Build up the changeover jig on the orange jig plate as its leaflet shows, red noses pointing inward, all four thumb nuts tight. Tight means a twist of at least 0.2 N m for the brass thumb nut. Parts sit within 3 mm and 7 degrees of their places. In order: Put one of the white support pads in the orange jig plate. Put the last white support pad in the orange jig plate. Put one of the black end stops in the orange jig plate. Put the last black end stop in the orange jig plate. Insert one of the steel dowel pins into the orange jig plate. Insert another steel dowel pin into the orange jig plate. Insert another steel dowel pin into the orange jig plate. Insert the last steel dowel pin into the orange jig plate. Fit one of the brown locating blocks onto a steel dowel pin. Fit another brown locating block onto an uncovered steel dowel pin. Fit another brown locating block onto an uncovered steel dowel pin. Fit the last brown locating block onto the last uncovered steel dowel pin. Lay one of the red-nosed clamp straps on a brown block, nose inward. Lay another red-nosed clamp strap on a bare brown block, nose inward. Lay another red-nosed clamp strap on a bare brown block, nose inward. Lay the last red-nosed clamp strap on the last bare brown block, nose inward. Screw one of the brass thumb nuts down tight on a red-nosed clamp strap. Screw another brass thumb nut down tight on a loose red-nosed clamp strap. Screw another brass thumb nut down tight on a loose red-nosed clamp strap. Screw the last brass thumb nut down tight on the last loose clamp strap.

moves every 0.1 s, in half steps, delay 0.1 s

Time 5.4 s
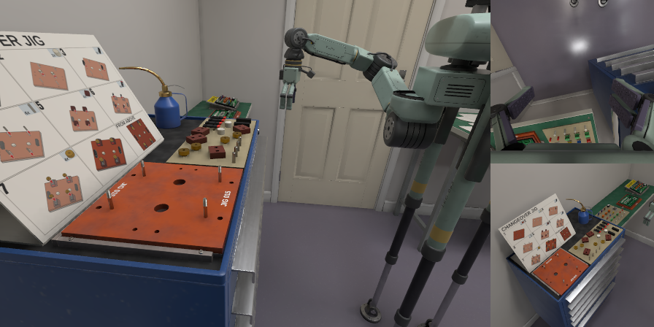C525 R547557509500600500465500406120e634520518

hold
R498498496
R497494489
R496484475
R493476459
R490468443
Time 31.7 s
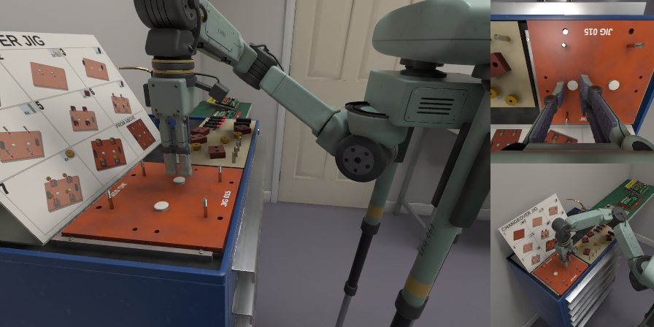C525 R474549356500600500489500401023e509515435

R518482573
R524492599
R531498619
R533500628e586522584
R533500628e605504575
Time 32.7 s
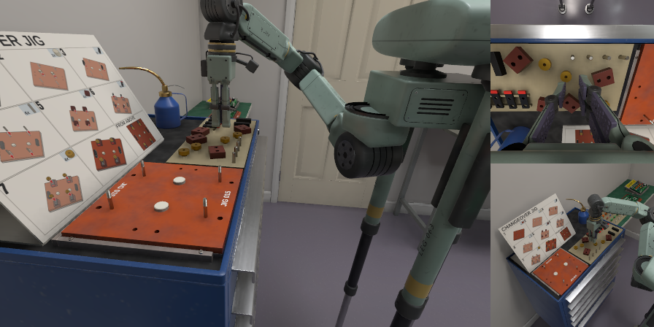C525 R489544412499600499489499401023e551520467

R533500628e598502513
R532500630e588502506
R531502624e567512506
R527512608e551516506
R520520585e548502497
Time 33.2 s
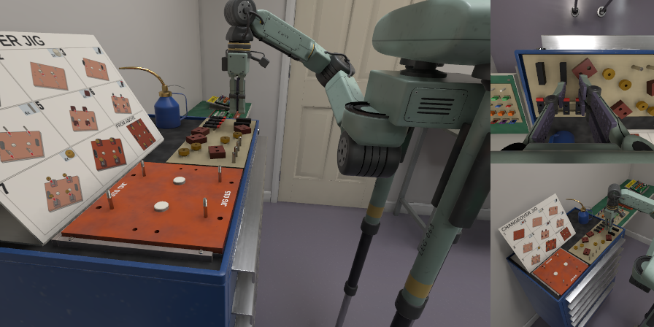C525 R498544446500600499489499401023e576522470

R515520556e534496495
R506512532e517500499
R501508514
R500506503
hold
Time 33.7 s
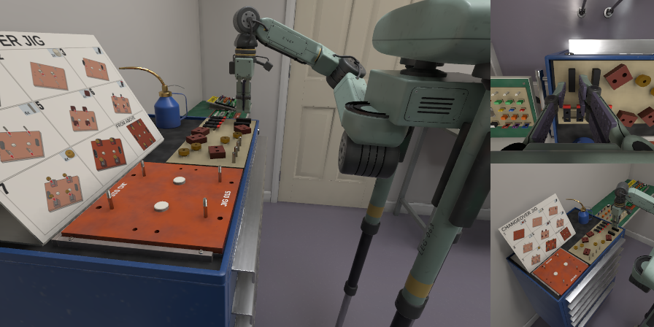C525 R502548460500600500489500401023e584523470

R500500500
hold
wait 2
R499514501
R499526501
R499530501
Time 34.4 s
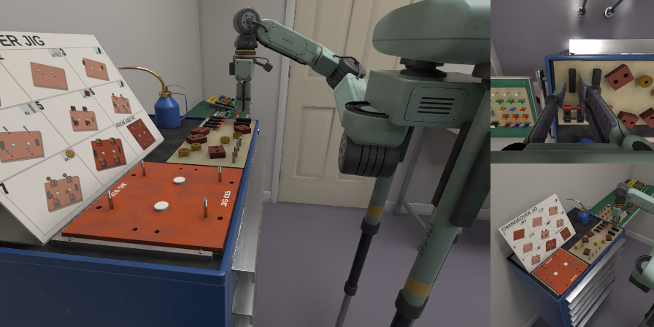C525 R502550460500600500489500401023e584524471

R500526500
R500520500
R500514500
R500508500
R500504500
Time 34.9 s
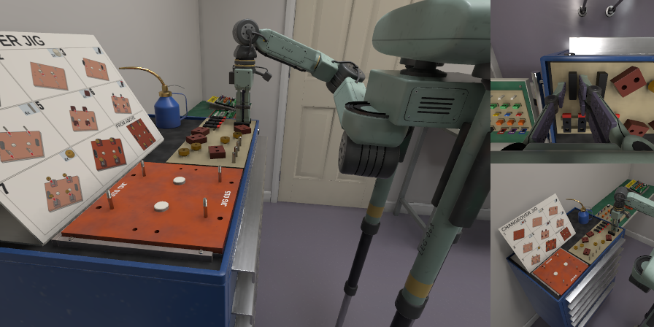C525 R501555460500600500489500401023e585527472

R500502500
R500502500500500500484
hold
hold
hold
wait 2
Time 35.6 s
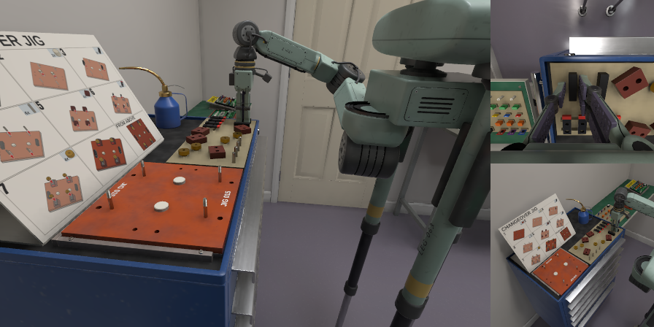C525 R501556460500600500489500401023e585527472

hold
hold
hold
hold
hold
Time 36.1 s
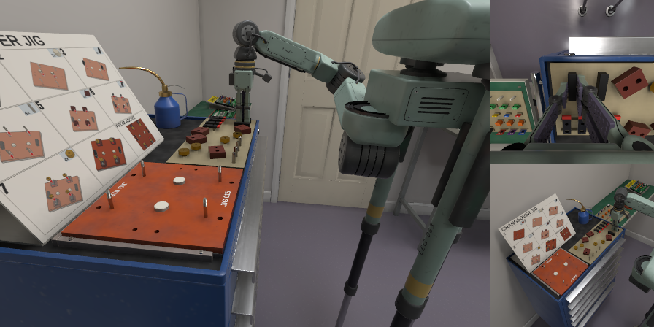C525 R501556460500600500489500401013e585527472

hold
hold
hold
R500492500
R500482500
R500468500
